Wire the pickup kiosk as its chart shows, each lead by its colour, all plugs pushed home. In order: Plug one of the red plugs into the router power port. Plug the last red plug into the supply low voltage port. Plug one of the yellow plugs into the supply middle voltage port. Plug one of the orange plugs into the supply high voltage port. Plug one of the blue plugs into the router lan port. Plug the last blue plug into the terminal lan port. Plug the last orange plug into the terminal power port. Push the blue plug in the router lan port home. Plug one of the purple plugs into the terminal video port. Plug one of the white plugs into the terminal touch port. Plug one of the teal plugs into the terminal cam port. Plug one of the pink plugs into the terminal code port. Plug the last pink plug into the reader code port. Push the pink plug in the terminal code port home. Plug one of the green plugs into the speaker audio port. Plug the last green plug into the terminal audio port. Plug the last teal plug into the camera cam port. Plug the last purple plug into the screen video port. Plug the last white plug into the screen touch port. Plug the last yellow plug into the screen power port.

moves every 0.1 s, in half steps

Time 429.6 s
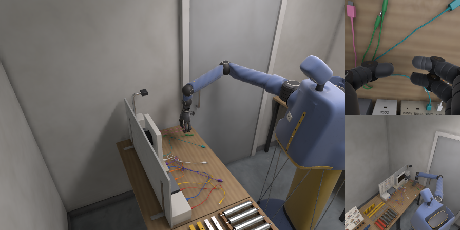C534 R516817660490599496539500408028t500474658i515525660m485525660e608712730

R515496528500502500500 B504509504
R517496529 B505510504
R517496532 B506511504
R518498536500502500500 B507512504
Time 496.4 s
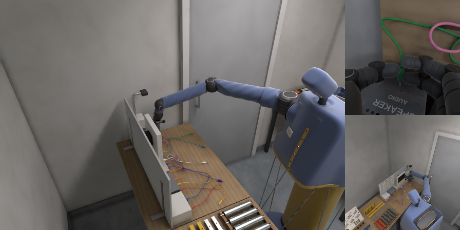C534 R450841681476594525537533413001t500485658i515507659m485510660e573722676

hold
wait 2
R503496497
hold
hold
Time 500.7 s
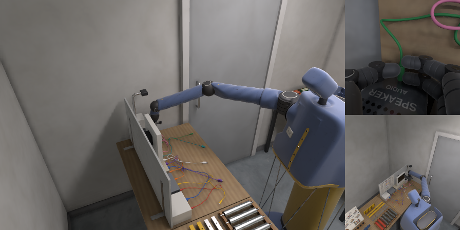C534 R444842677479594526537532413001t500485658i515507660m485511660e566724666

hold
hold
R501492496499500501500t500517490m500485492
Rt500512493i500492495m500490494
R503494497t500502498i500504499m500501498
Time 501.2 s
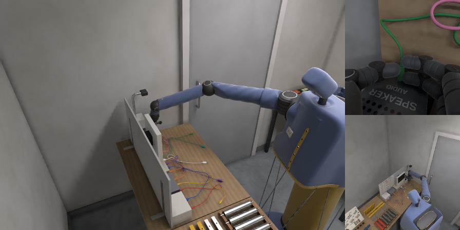C534 R445842677479594526536532413002t500485659i515508660m485511661e566724666

Rt500495500i500511500m500508499
R503494497t500493500i500512500m500509499
Rt500493501i500510501m500508500
Rt500497501i500504501m500503501
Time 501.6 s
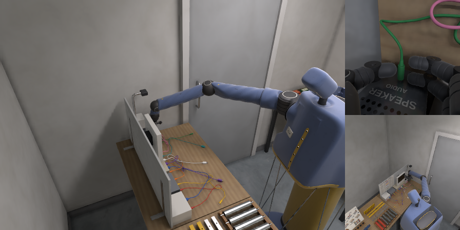C534 R444842677479594526536532413019t500478659i515520660m485520660e566724667

hold
Rt500501500
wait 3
R504496498
R506494500
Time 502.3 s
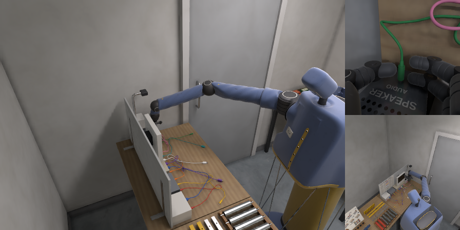C534 R445842677479594526536532413018t500479659i515520660m485520660e566724667

hold
hold
hold
R501500501501492499500t500505500i500495500m500495500
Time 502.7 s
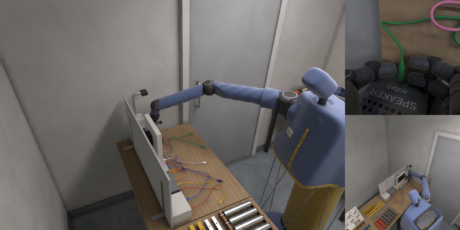C534 R445842677479594526537532413018t500479659i515520660m485520660e567724667

R500502503501486499500
R501500501t500504500i500495500m500494500
Rt500503500i500495500m500494500
Rt500503500i500495500m500499500
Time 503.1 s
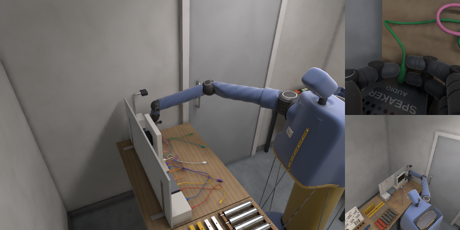C534 R445842678478594525542532415008t500484659i515514660m485514661e567724668

Rt500498500i500495500m500500499
Rt500500499i500499499m500498499
Rt500507496i500495497m500492497
Rt500514492i500490494m500487494
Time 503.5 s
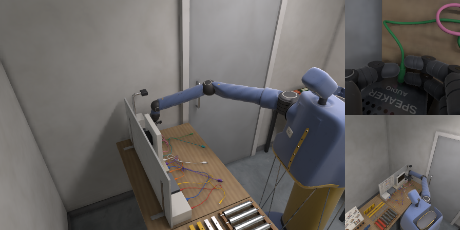C534 R445842678478594525542532415006t500484659i515511660m485513660e567724668

Rt500517489i500487492m500485491
Rm500485492
Rt500516490i500487493
hold
hold
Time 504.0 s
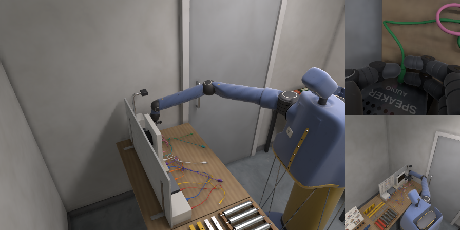C534 R445842678478594525542532415003t500486658i515511659m485512660e567724668

R500496497
R496496496
R491496495
R488494492
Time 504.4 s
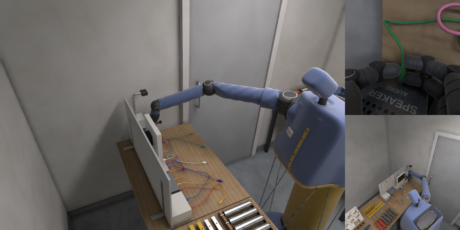C534 R444842678478594525542532415003t500486658i515511659m485513660e567724667

R487494491
R483496489
R486496492
R488494492
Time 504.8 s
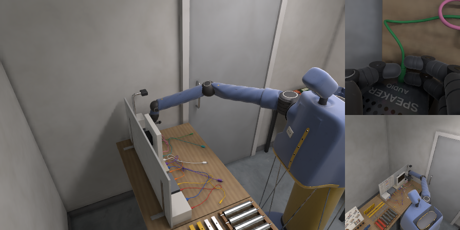C534 R443842678478594525542532415003t500486657i515511660m485513660e565725665

R503496500
hold
hold
hold
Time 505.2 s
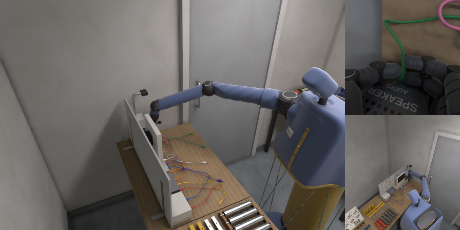C534 R443843678478594525542532415003t500486657i515511660m485513660e566724666

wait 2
R500494497t500514492i500488493m500486492
R501494499t500507496i500495496m500493496
Rt500497500i500505499m500503499
Rt500493501i500508500m500507499
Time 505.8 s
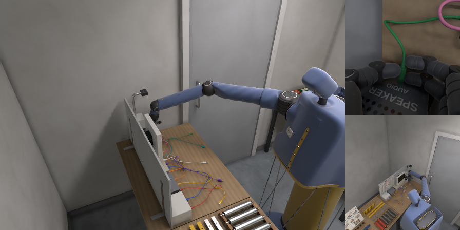C534 R443842678478594525542532415005t500485657i515513659m485514660e566724666

Rt500492502i500508501m500507500
R504496498m500506500
Rt500498500i500502500
hold
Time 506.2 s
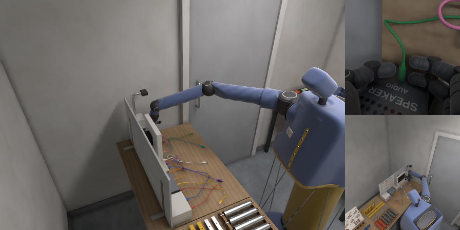C534 R443842678478594525542532415020t500478659i515520660m485521660e566724666

Rt500501500m500500501
Rt500501500m500499500
R506492500t500499500i500501500m500499500
R513478501t500499500
R526462505
R558458510500504500500
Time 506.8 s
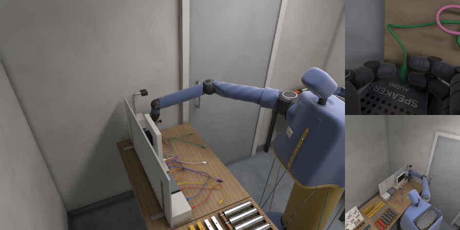C534 R446839678478594525542532415020t500478659i515521660m485521660e569722670

R590464517499514499500
R591474519494530497500
R576482512493546496500
R563490506493556496500
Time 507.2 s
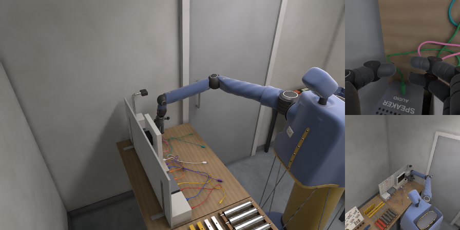C534 R463833682483595526524530408020t500478659i515521660m485521660e579719683

R557492503493560496500e497506494
R555494505493560496500e495508493
R554494503491560498500e497498494
R554496501492562500500e491482495
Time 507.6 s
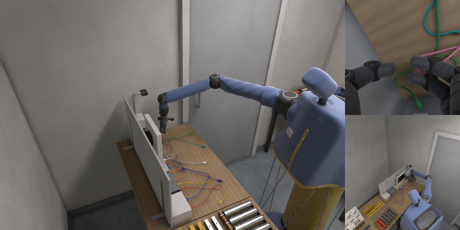C534 R475833683495597526482525405020t500478659i515521660m485521660e581719685

R550494499492564500500e491466492
R550496499493562502500
R548494501493562502500
R550496502493562502500
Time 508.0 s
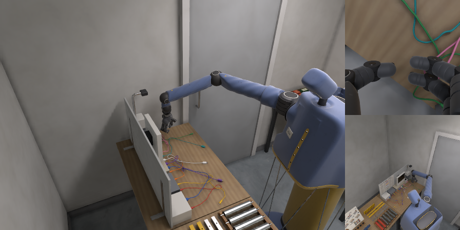C534 R485832684503598521441519422020t500478659i515521660m485521660e584715688

R548498501494562503500e504456504
R547498499495562506500e506444503
R547492499495564506500e518470516
R552500502495562506500e532508530
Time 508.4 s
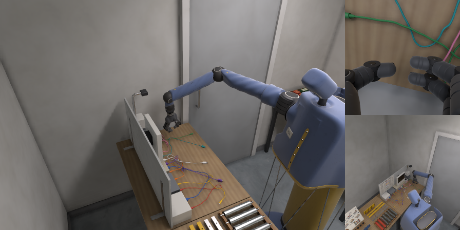C534 R495832683508599515411513456020t500478659i515521660m485521660e588708692

R548494501496562507500
R551500501497562506500
R550496499499560507500
R548496498499560507500
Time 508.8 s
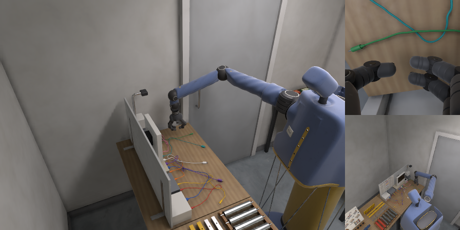C534 R503832684508599510400508494020t500478659i515521660m485521660e598709700

R551496498499560507500
R552496499502560507500
R554496501502560507500
R558496499503560506500e545502528
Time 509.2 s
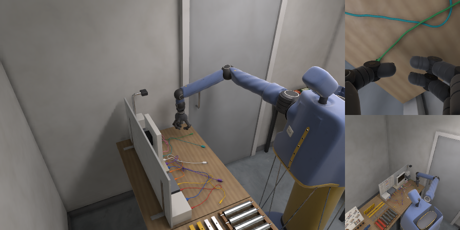C534 R514832684505600508408502538020t500478659i515521660m485521660e610712707

R562496500503558506500
R561496499503552506500
R558496499503546503500
R545498498503534500500
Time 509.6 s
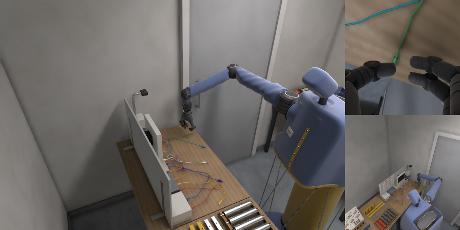C534 R528832684504599509434496575020t500478659i515521660m485521660e620713713

R530496497500520500500
R517496496500508500500
hold
hold
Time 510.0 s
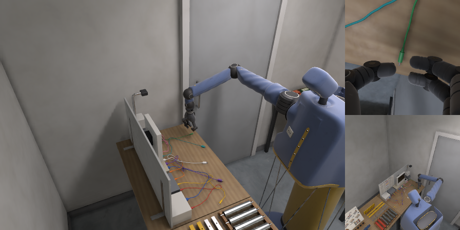C534 R532832684505599509441496580020t500478659i515521660m485521660e623713715

hold
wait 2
R501498499
R500498497
hold
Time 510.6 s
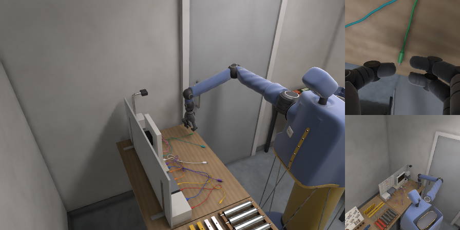C534 R531832684505599509441496580020t500478659i515521660m485521660e623713714

hold
hold
R503506500
R503520500
R503540503
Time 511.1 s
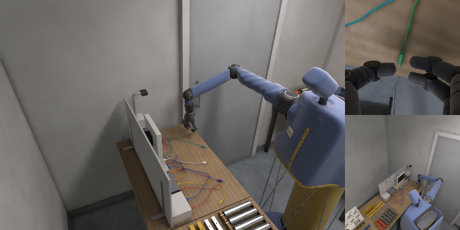C534 R531836684505599509441496580020t500478659i515521660m485521660e622714714

R503552503
R503556503
R501552501e486510492
R503538500e487506493
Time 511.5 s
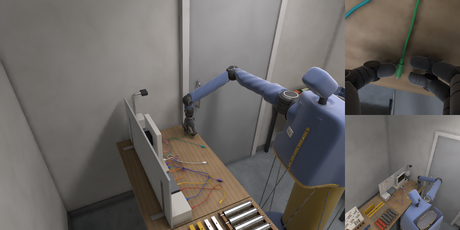C534 R532847685506599509441496580020t500478659i515521660m485521660e619716713

R503520497
R504506498
Ri500500501
hold
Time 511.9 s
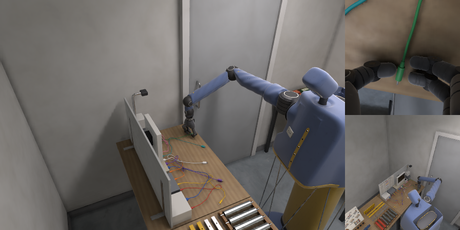C534 R532850685505599509441496580020t500478658i515520659m485521660e619717712

hold
R501500499t500505501i500496501m500495500
hold
Ri500496501m500495500
R501502499t500503500i500496501m500495500
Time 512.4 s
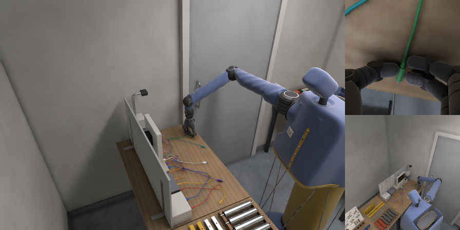C534 R531850685505599509441496580010t500483658i515516659m485515660e619717712

Rt500503500i500496501m500495500
Rt500503500i500496501m500495500
Rt500498500i500496501m500495500
Ri500496501m500501500
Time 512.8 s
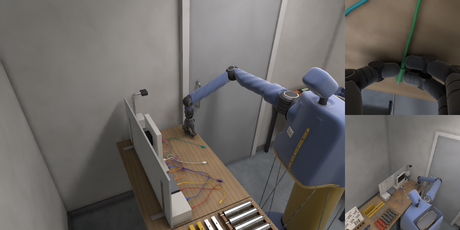C534 R531850685505599509441496580005t500484658i515513659m485511661e619717712

Ri500496501
Ri500496501
Rt500500501i500496501
Rt500506498i500497499m500494497
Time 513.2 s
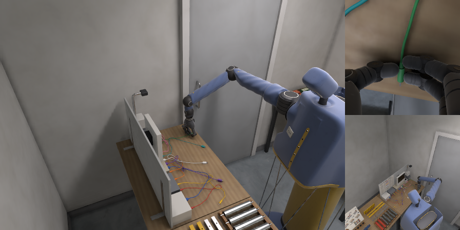C534 R531850685505599509441496580006t500483658i515509659m485513660e619717712

Rt500512494i500493496m500489494
R504500498t500517490i500489493m500485492
Rt500515491i500489494
Rt500514492
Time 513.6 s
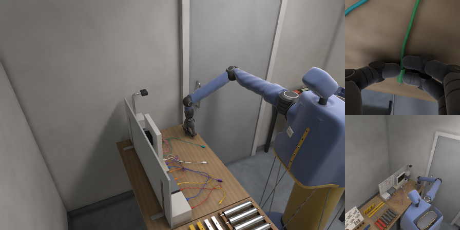C534 R531850685505599509441496580002t500485657i515509658m485511659e619717712

R504496498t500515491
R503484497500494500500i500488494
R501468496501484501500
R498444493501468501500
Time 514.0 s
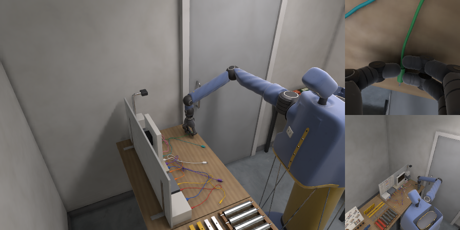C534 R531847685504599510436495577002t500486658i515509659m485511659e620716713

R497430489503456503500
R492428485503448503500t500516490i500487493m500485492
R486434479503444503500
R479444473503442503500e500486497
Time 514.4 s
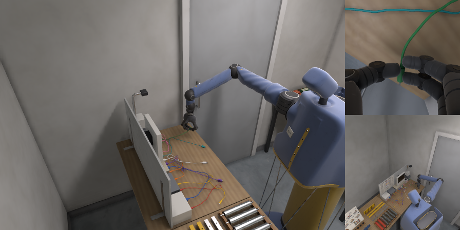C534 R528832681497599512410492544002t500485658i515508659m485511660e624713715

R473454467503440503500e493484496
R470462464502440504500
R470470462502440504500
R469476460500440506500
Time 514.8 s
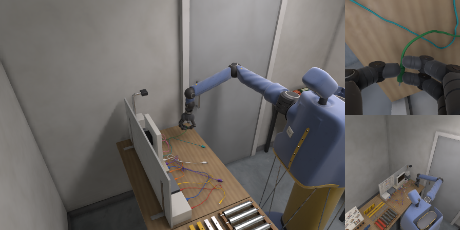C534 R522825675490599511401490506001t500485658i515508659m485510660e623711714

R469480460499440504500
R467484462499438504500
R466486460497438506500e491494495
R467488462497438506500e487492493
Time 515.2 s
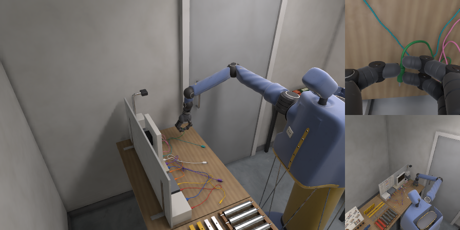C534 R513822666483599502411486456001t500485658i515508659m485510660e621710713

R466488460497438506500
R466494460497438506500
R467498462496438504500
R466500463496438504500
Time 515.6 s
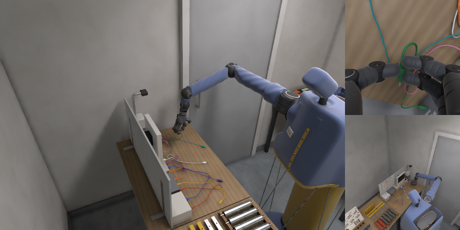C534 R505822657482598492441483421001t500485658i515508659m485510660e616709711

R463502460496438504500
R463506460496440502500e452494472
R463508458496440502500e445494465
R462508459496440502500e440494461
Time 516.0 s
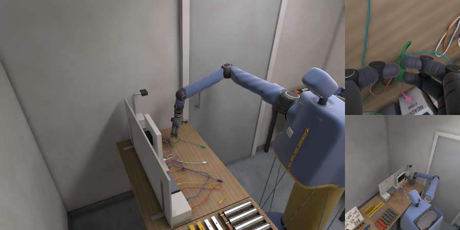C534 R497824648487597482482480404001t500485658i515508659m485510660e607708705

R460510458496442502500e436494457
R456514457496442502500
R454522458496444502500
R450528460496446502500
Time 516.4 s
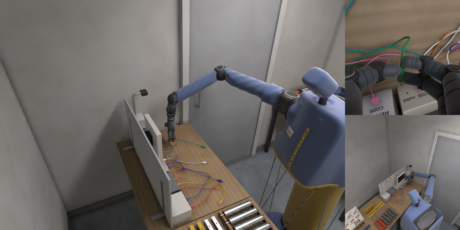C534 R488828641495597475518477405001t500485658i515508659m485510660e592707695

R445530460497452500500
R440538461499466499500
R441544467500482500500e422524417
R454536476e445524439
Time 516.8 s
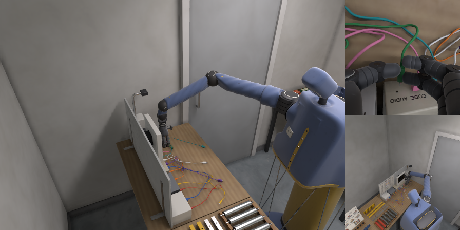C534 R476837633503596473542474413001t500485658i515508659m485510660e574710678

R473522486e469522460
R490508493e484514479
R500500497500500503500
hold
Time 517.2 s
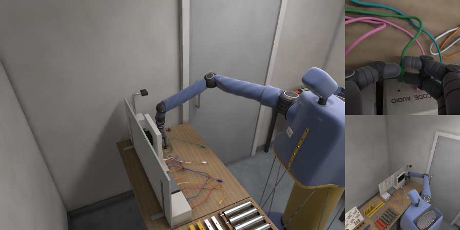C534 R471841631502596473543474413001t500485658i515508659m485510660e571712673

hold
R501496499
R497496497503502500500
R494496495504502501500
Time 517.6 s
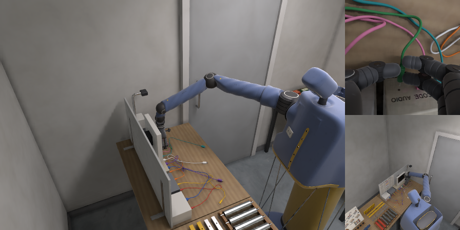C534 R471841631502596473543475413001t500485658i515508659m485510660e570712673

R494496492504500504500
R493496493504500504500
R493498493
R493500493
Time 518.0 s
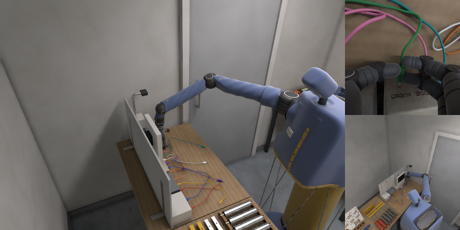C534 R469841630500597476543478412002t500485658i515508659m485511660e569711672

R493500493
R491496495
R493494496
R491492495
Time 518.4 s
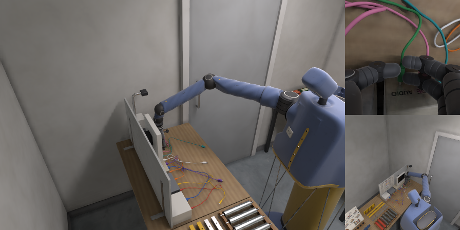C534 R467841629500597476543478412002t500485658i515508659m485511660e568712669

R490492493
R488494492
R488494492
R487494491
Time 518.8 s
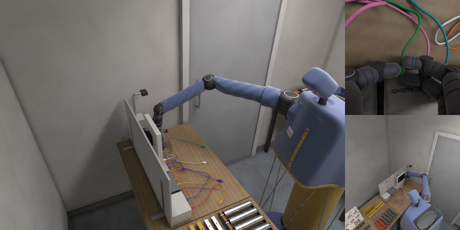C534 R465841628501597476543478412002t500486658i515508659m485511660e567712668

R484494491
R483492489
hold
hold
R493494496m500485492
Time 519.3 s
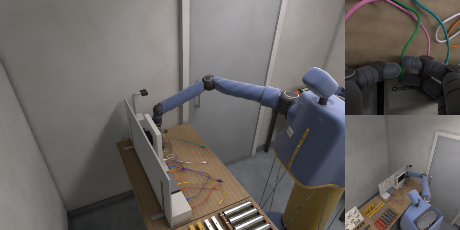C534 R465841628501597476543478412002t500486658i515508659m485511660e566713666

R497494497t500510494i500495496m500492495
Rt500498498i500507499m500504498
Rt500490502i500513501m500512500
Rt500488502i500514501m500513500
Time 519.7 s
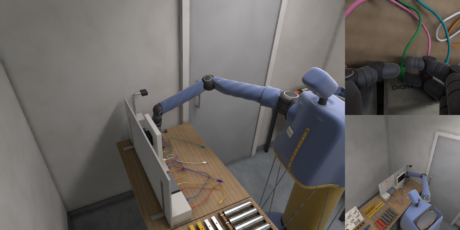C534 R464841628500597476543478412005t500485657i515512659m485513659e566713666

R503490497t500491501m500513501
R507474495t500497499i500504500m500511501
R517460499m500508501
R551458512501496501500m500504501
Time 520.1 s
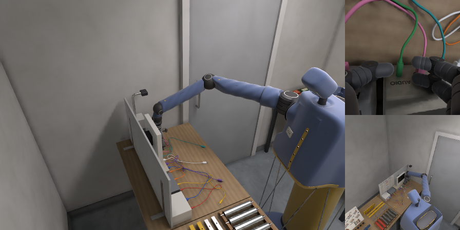C534 R464839627500597476543478412028t500474658i515524660m485527660e567710669

R587466523500490500500m500498500e552474567
R596474529500474500500m500495500
R586482522501458501500
R574488514501450501500
